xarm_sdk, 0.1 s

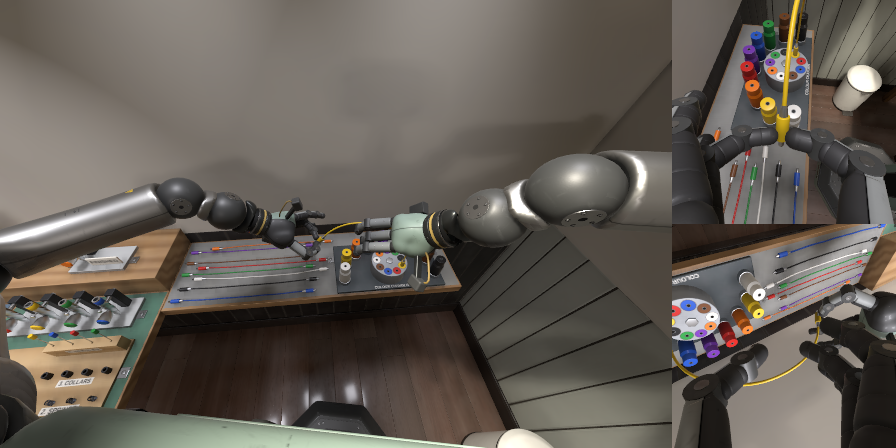R 450 -53 1124, 36 54 -76, -21 84 50, 29, tips 0 -25 145, 23 41 147, 0 23 147, -23 41 147. L 508 83 1049, 22 -75 -62, -97 -24 -5, 5, tips 0 10 130, 23 -78 145, 0 -13 131, -23 -77 145. Base. Camera 135 7 1513, 69 6 -72, 8 -100 0
right.set_servo_cartesian([449.7, -53.4, 1124.0, 146.6, 24.7, 178.5])
right.set_gripper_position(199)
right.move_thumb(0.0, -24.6, 144.8)
right.move_index(23.0, 41.2, 146.7)
right.move_middle(0.0, 22.6, 146.9)
right.move_ring(-23.0, 41.2, 146.7)
left.set_servo_cartesian([508.4, 82.8, 1049.3, -175.2, -51.6, -80.0])
left.set_gripper_position(36)
left.move_thumb(0.0, 10.4, 129.7)
left.move_index(23.0, -77.7, 145.4)
left.move_middle(0.0, -12.7, 131.3)
left.move_ring(-23.0, -77.3, 145.3)
base.move(0.0, 0.0, 0.0)

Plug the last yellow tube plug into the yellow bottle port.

right.set_servo_cartesian([444.1, -3.1, 1116.2, 143.5, 21.0, 168.7])
right.move_thumb(0.0, -24.5, 144.8)
right.move_index(23.0, 41.0, 146.6)
right.move_middle(0.0, 22.7, 146.9)
right.move_ring(-23.0, 41.0, 146.6)
left.set_servo_cartesian([508.2, 82.9, 1049.6, -175.2, -51.6, -80.0])
left.set_gripper_position(0)
left.move_thumb(0.0, 0.7, 122.3)
left.move_index(23.0, -77.3, 145.6)
left.move_middle(0.0, 0.5, 123.9)
left.move_ring(-23.0, -76.8, 145.1)
